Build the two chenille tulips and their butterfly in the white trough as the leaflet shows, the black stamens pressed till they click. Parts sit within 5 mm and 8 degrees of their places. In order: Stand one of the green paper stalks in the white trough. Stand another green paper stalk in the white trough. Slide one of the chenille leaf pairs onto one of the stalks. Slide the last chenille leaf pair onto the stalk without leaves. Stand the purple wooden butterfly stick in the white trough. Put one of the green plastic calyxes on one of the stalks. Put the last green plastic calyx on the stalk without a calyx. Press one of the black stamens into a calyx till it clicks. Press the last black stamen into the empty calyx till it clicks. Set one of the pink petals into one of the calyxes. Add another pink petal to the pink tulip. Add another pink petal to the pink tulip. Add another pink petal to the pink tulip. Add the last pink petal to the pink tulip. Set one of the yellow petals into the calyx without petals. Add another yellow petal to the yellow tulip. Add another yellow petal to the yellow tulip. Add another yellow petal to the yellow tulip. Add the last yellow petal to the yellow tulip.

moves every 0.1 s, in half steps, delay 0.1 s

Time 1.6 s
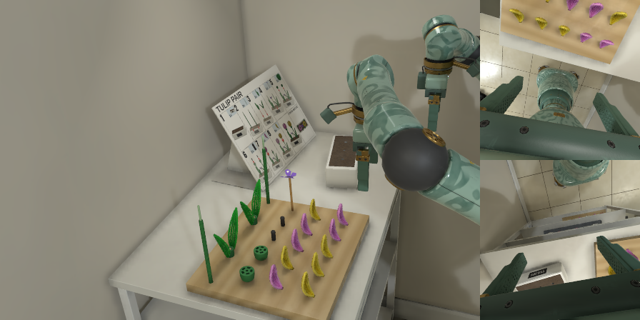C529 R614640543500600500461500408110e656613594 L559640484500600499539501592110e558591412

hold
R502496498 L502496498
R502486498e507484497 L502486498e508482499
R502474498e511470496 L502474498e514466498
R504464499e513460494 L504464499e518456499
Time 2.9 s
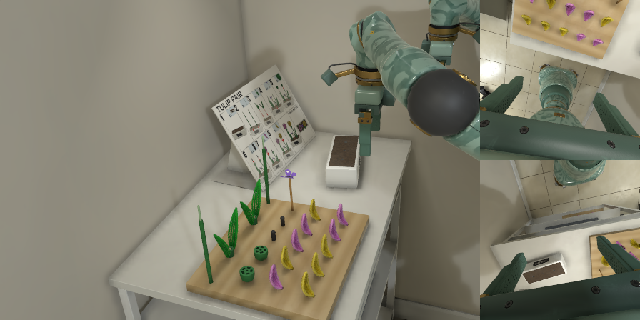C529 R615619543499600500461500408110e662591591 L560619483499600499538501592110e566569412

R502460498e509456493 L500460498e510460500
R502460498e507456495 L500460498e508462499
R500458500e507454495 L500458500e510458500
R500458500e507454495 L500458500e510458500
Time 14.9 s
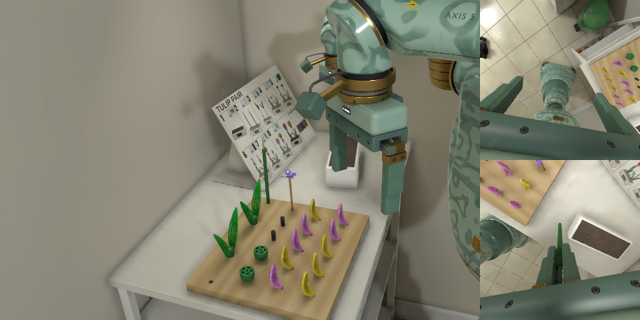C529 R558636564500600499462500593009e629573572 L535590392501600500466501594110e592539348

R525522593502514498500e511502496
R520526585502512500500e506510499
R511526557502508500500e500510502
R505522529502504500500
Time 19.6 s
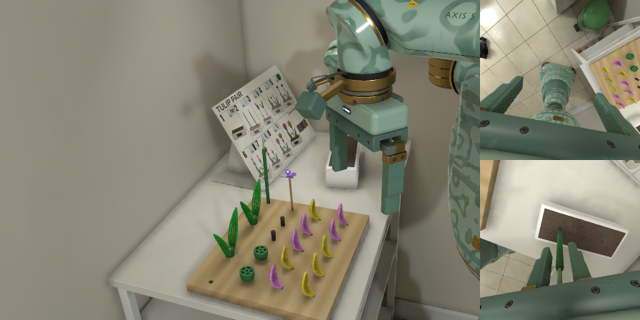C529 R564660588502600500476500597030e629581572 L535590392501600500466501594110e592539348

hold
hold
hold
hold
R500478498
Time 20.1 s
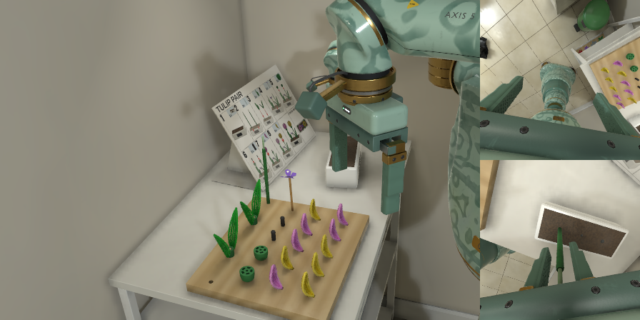C529 R564660588502600500476500597030e629581572 L535590392501600500466501594110e592539349

R500452498
R498426498e513474494
R493412495
R468418483500496500500
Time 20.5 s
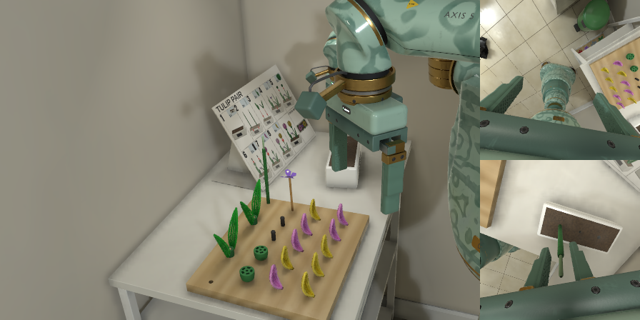C529 R564650588501600500475500597030e631578572 L535590392501600499466501594110e592539349

R439434465498490502500
R419456454498486500500e434492517
R409474450500484500500e418504519
R403484447500484500500e412506516
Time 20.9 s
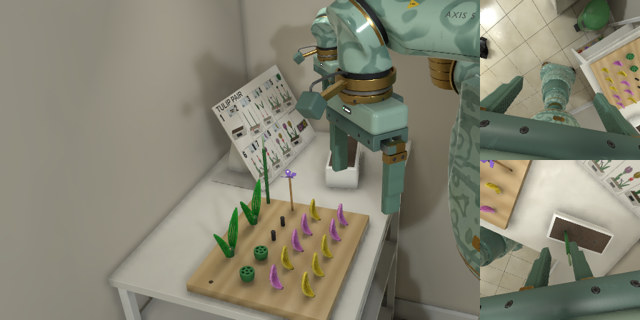C529 R553636581501600500469500595030e623572573 L535590392501600499466501594110e592539349

R406490446500486502500e407512511
R408496446500486502500
R405502448500484502500
R405510448498484502500
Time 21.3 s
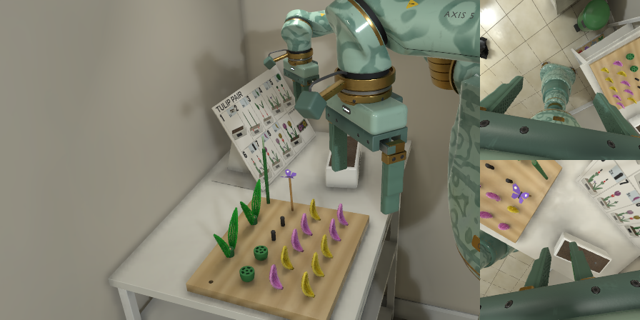C529 R532633570501600500459500591030e603574576 L535590392501600499466501594110e592539348

R407514448500484502500
R415520451500486502500
R428526457500488500500
R450528471500492502500
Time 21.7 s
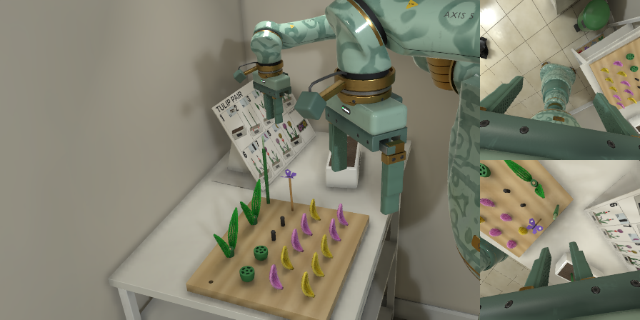C529 R512637559501600500448501586030e582580573 L535590392501600499466501594110e592539348

R472526485502496502500
R490514496502498502500
R498504500
hold
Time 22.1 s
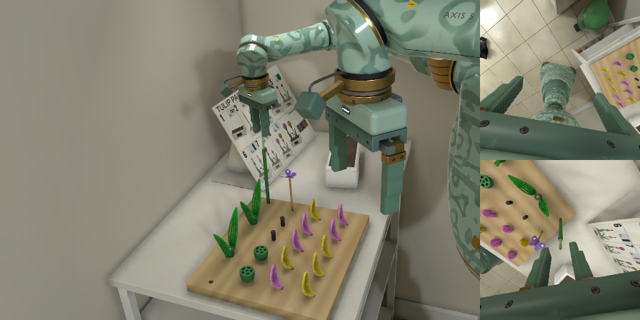C529 R504642555501600500445500583030e574583570 L535590392501600499466501594110e592539348

hold
R502518500
R504540503
R504556503500498500500
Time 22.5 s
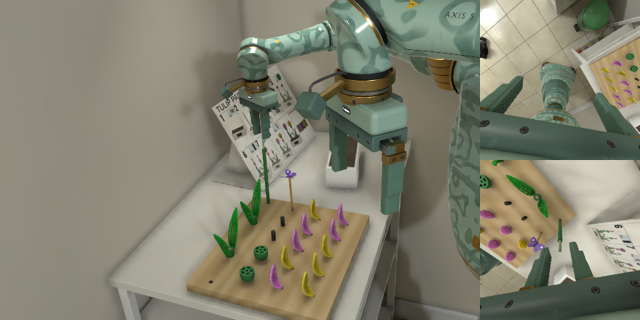C529 R504645555500600500445500583030e574583570 L535590392501600500466501594110e592539348

R504562503
R504564501
R502556500500500502500
R500542500
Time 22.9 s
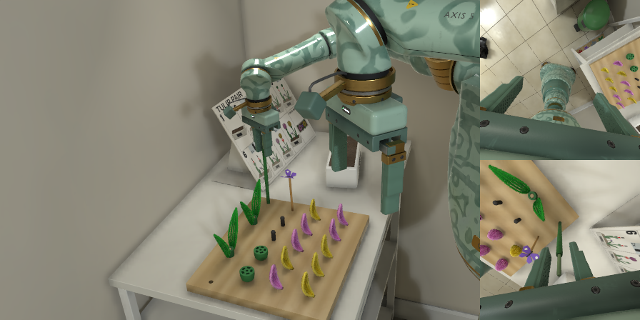C529 R505659555500600500444501583030e573585569 L535590392501600500466501594110e592539348

R500526500
R502512500
hold
hold
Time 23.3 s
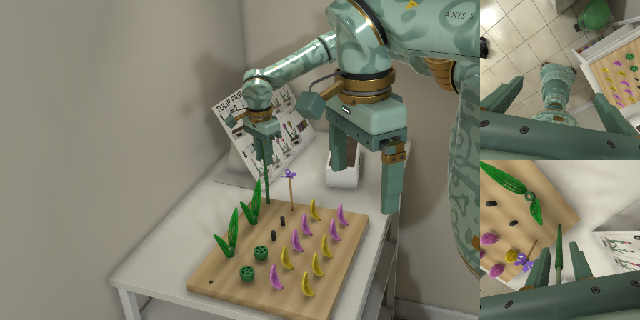C529 R505664555500600499444500583030e571587569 L535590392501600500466501594110e592539348

R500498500502500500470
R500498500
hold
hold
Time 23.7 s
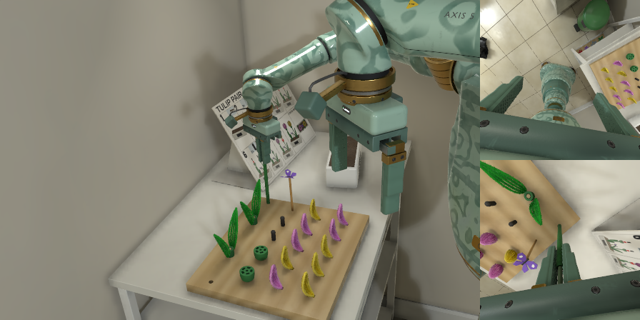C529 R505664555500600500444500583009e571587569 L535590392501600500466501594110e592539348

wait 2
R502476500
R504452503
R516434513500496500500
R532424528500490500500
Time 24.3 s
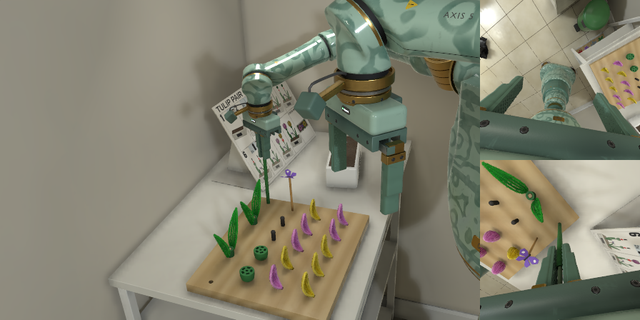C529 R505659555500600500444500583009e573585570 L535590392501600500466501594110e592539348

R553434547498484500500e563474523
R571452563498478500500e578472521
R579466570498476498500
R583474573500476498500
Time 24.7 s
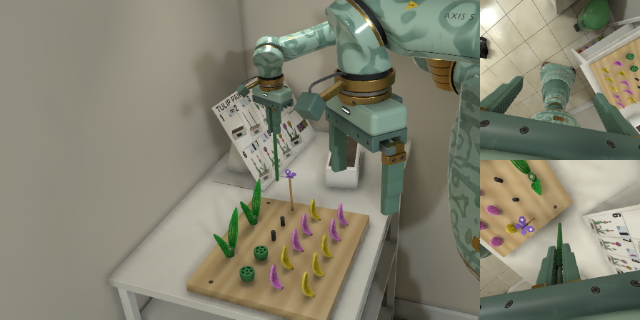C529 R515645565499600500435499576009e586579574 L535590392501600500466501594110e592539349

R583480573500476498500
R585484575500476498500e577474501
R583486575500476500500e573480498
R583490573498474500500e568478493
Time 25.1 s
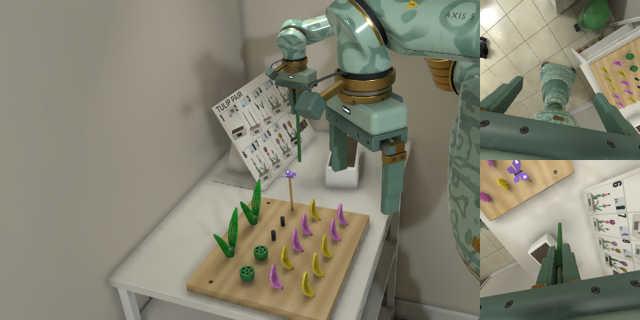C529 R533640581500600500422499563009e604572575 L535590392501600500466501594110e592539349

R585494575498474500500e558480492
R583496575500476498500e550486490
R583500573500476498500e546490490
R583504573500476500500e540496491
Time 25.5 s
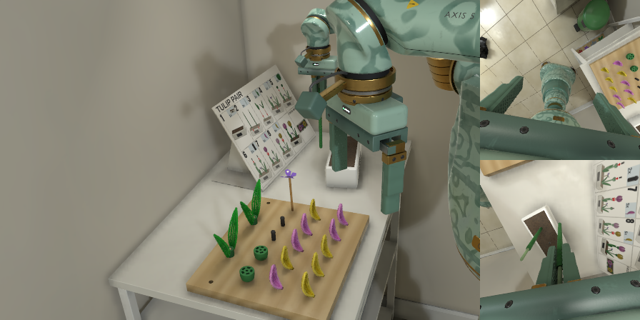C529 R551639597499600499412500547009e617568574 L535590392501600500466501594110e592539348

R577510570500476500500e534500492
R569514562502478500500e523506496
R548518543502486500500
R527518523500492498500
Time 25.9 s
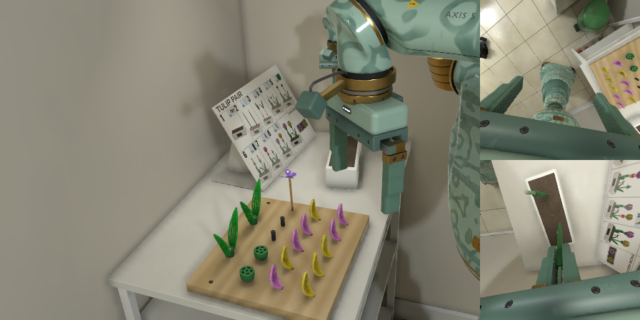C529 R568641612499600499405499530009e625568572 L535590392501600500466501594110e592539348

R511512510
R504506503
R502502500
hold
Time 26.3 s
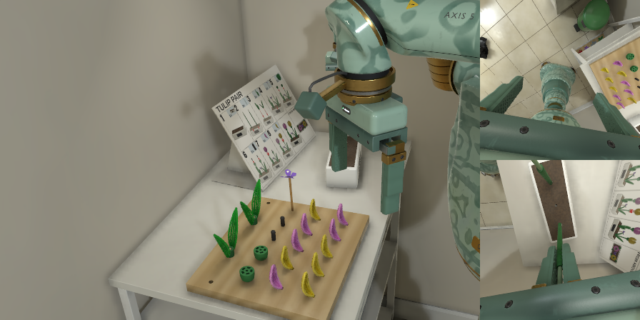C529 R572644616500600500404500527009e625569572 L535590392501600500466501594110e592539349

hold
hold
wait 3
R500502500502500500500
R500506502
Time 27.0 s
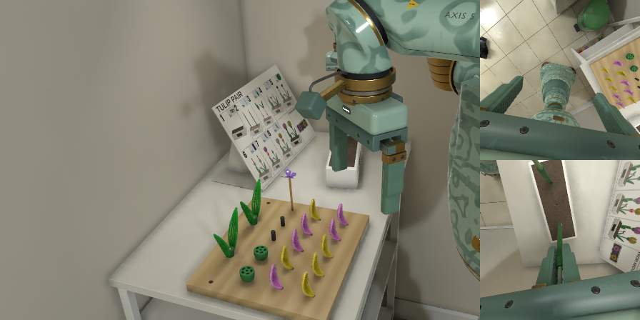C529 R572644616500600500404500527009e625569572 L535590392501600499466501594110e592539349

R500508502502500500500
R500508502504500499500
R500506502
R502506500
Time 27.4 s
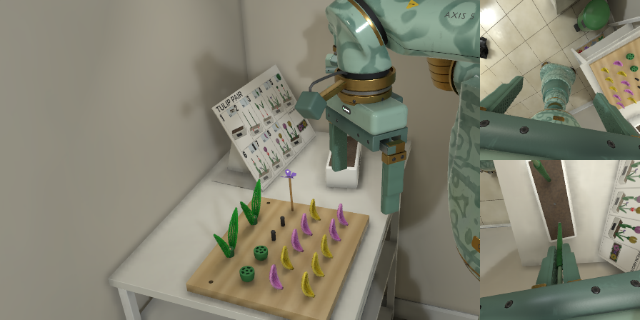C529 R572646616500600502404500527009e625570572 L535590392501600499466501594110e592539349

R502508500
R502508502
R500508500
R500508500
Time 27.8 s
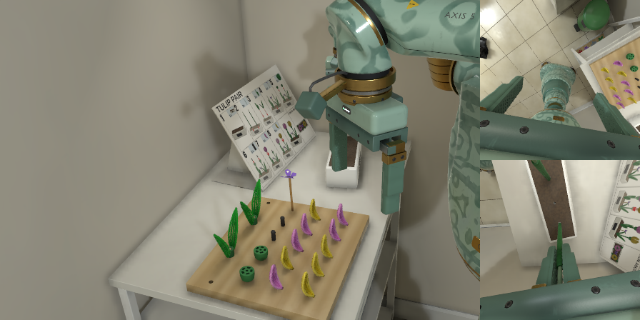C529 R572648616500600502404500527009e625570573 L535590392501600500466501594110e592539349

R500510500
R500510500
R500510500
R500510500
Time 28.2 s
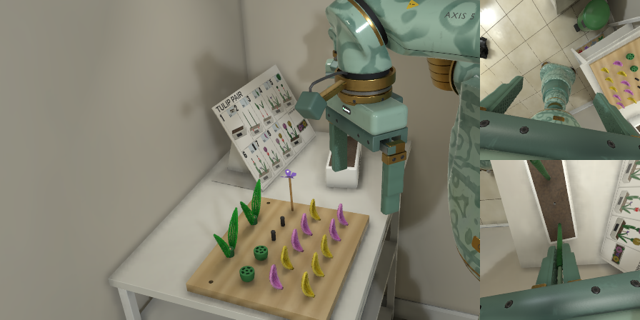C529 R572650616501600502404500527009e624571573 L535590392501600500466501594110e592539349

R500510500
R500510500
R500510500
R500510500
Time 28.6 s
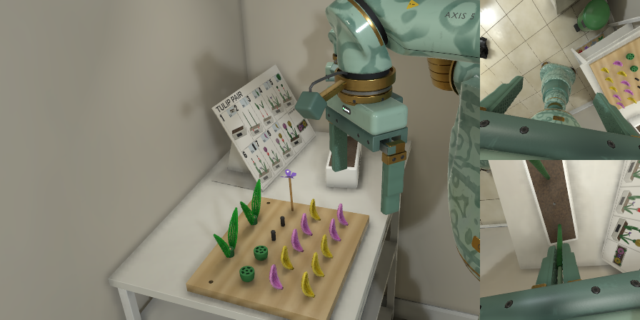C529 R572653616501600502404500527009e624573573 L535590392501600500466501594110e592539349

R500510500
R500510500
R500510500
R500510500
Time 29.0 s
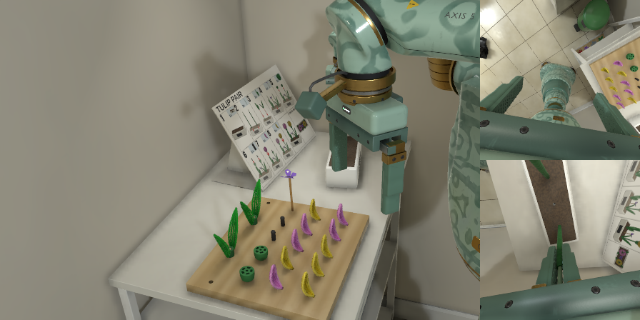C529 R572655616501600502404500527009e623574573 L535590392501600500466501594110e592539349

R500510500
R500510500e504512501
R500510500
R500510500
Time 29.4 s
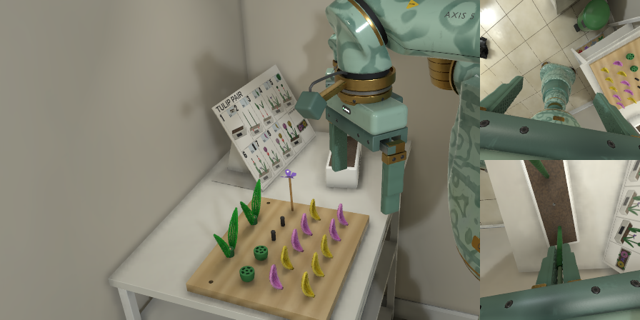C529 R572657616501600502404500527009e623575574 L535590392501600500466501594110e592539349

R500510500
R500508500
R500504500
hold
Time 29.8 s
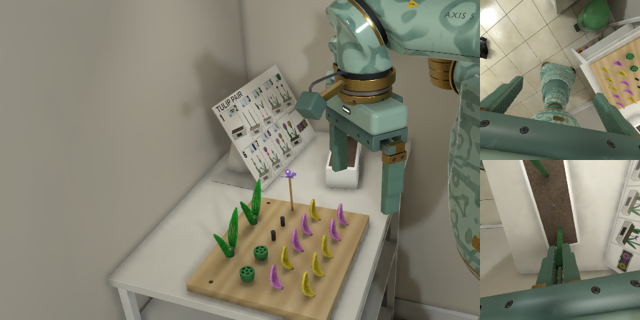C529 R572660616501600502404500527009e623577574 L535590392501600500466501594110e592539348

R500500500
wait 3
R498500500
hold
hold
R500500500500500502521
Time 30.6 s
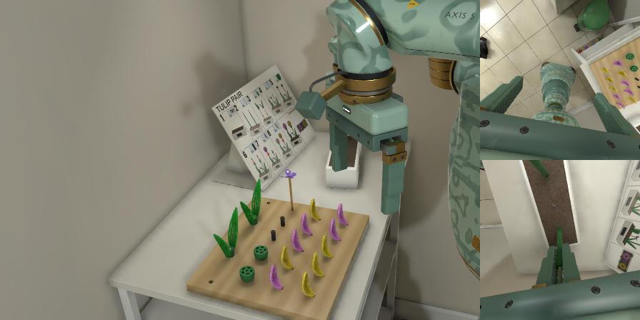C529 R572660616501600502404500527009e623577574 L535590392501600500466501594110e592539348

hold
R500500500
hold
hold
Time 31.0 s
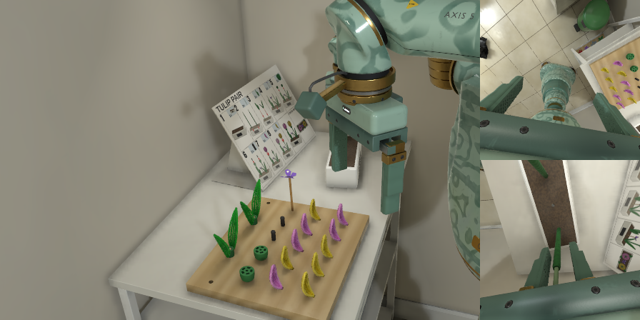C529 R571660616500600502404500527030e623577574 L535590392501600499466501594110e592539348

hold
hold
hold
R500476500
R500450500
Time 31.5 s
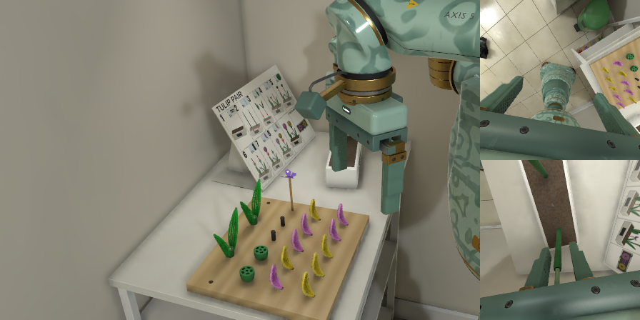C529 R572659616500600502404500527030e623577574 L535590392501600499466501594110e592539348

R500422498
R495406491e512458490
R477410470
R456430446498502500500
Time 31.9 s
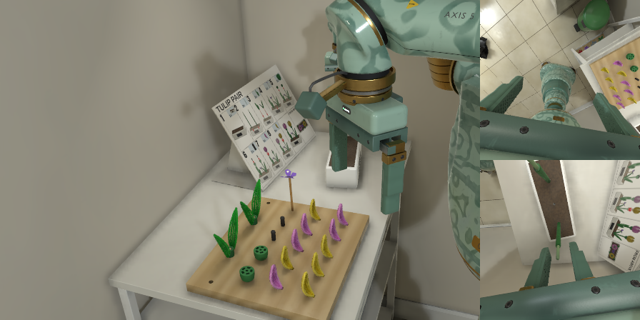C529 R571642615500600503404499527030e625569572 L535590392501600499466501594110e592539349

R439454429498504500500
R430478419498504500500
R427494415500504500500e470504507
R427502415500504500508e464512510
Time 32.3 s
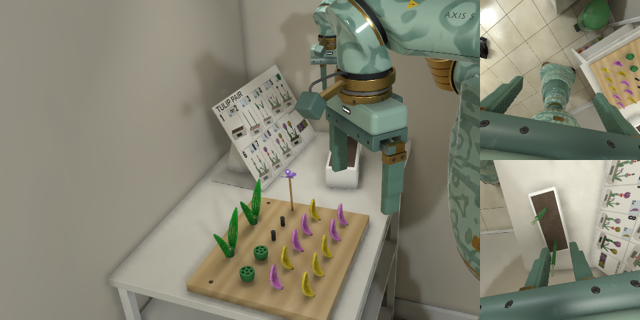C529 R557633599501600502404500529030e622563571 L535590392501600499466501594110e592539349

R429508415498504502500e458512511
R429514415498504502500e449516512
R429518415500504502500e439524512
R429520415500504500500
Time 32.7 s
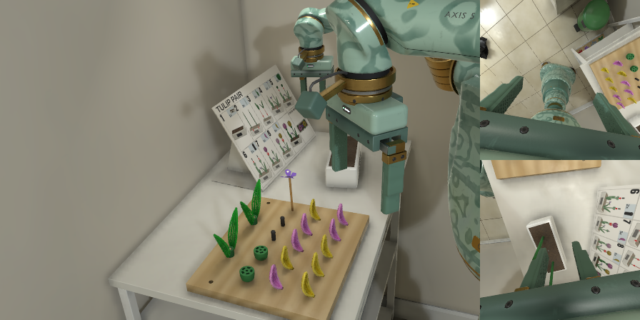C529 R541636580500600502405500532038e613565574 L535590392501600499466501594110e592539349

R431522417500504500500
R429524417500504502500
R431526417498504502500
R433528418498504502500
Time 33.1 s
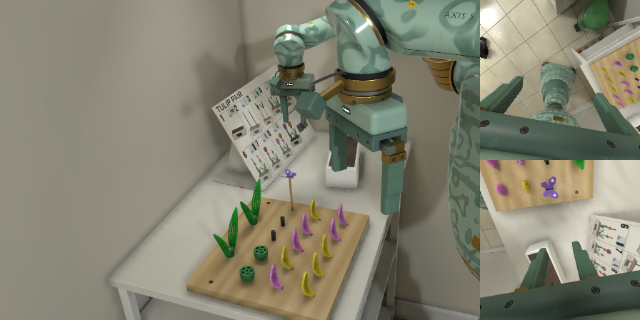C529 R526641562500600501407500536038e597571575 L535590392501600499466501594110e592539349

R433530418500504502500
R431532417500504502500
R432534420
R433534418500504502500
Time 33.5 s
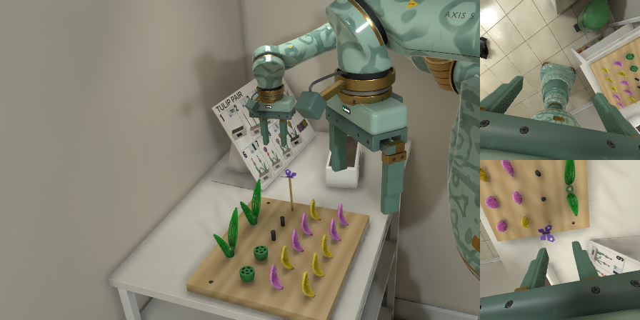C529 R511648544500600501408500538038e578581572 L535590392501600499466501594110e592539349

R434536420
R434538420500504502500
R434540420e426542443
R436542422500502502500
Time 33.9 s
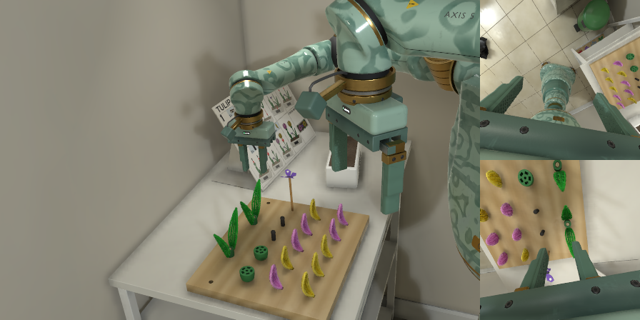C529 R496656526500600500409500541038e560593562 L535590392501600499466501594110e592539349

R439544429500502502500
R448546438500502500500
R463538455502502502500
R480528476502502502500
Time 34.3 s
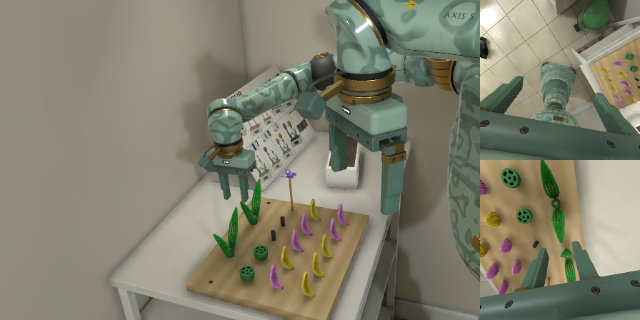C529 R484666511501600500410501543038e546601547 L535590392501600499466501594110e592539349

R493516493
hold
hold
R500498500
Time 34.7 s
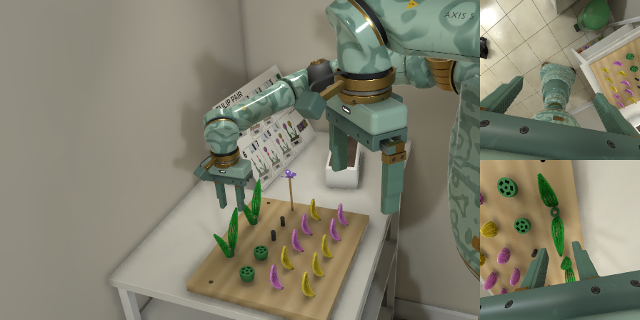C529 R482669509500600500410500544038e544603543 L535590392501600499466501594110e592539349

R500502500
R502518500500500502500
R504538503497500504500
R506550503
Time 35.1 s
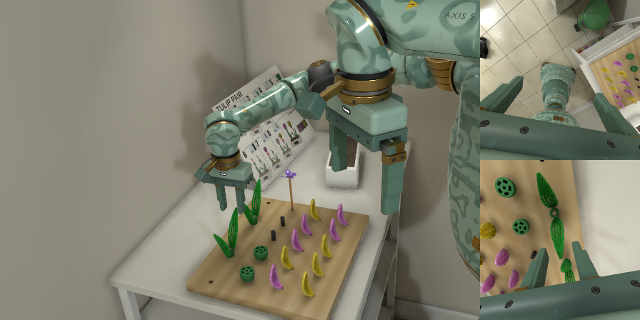C529 R482672509499600500410499543038e544604543 L535590392501600500466501594110e592539349

R504552503
R502542500500500502500
R500528498
R502512500
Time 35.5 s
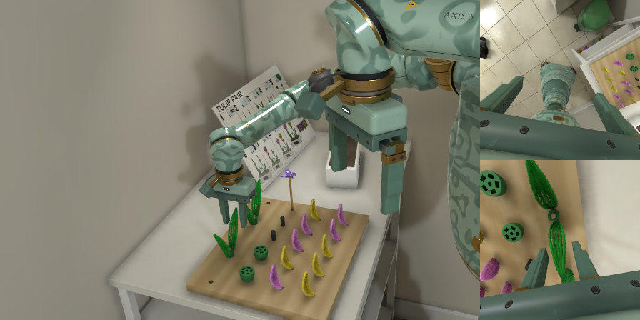C529 R482682510498600499410499544038e545609542 L535590392501600500466501594110e592539349

hold
hold
R500500500500500500483
hold
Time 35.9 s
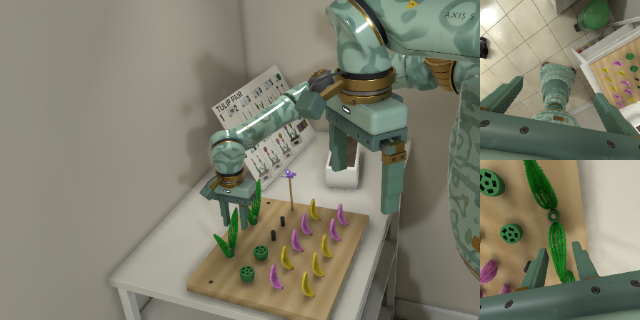C529 R482683510498600499410499544035e545610542 L535590392501600500466501594110e592539349

hold
R502498500500500500497
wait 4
R500478500
R500452500
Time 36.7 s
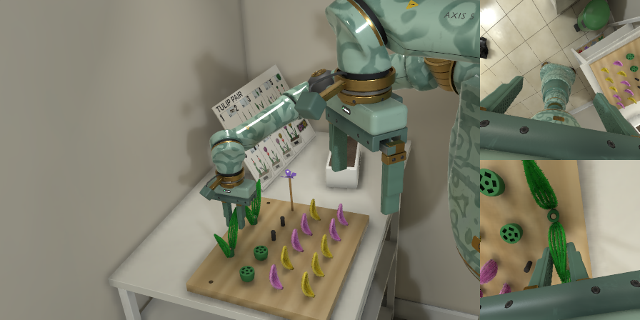C529 R482683510498600499410499544022e545610542 L535590392501600500466501594110e592539349

R505426505500502500500
R516408513500504500500
R532406526500508500500
R546414538500512500500
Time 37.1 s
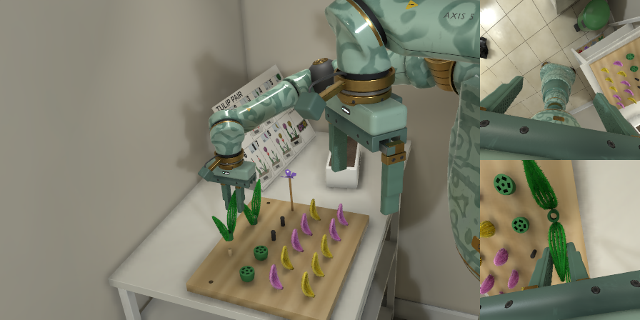C529 R484669511498600499411498545022e547602547 L535590392501600500466501594110e592539349

R559424548500514498500
R566432556500516498500
R569438558500516498500
R573444561500518498500
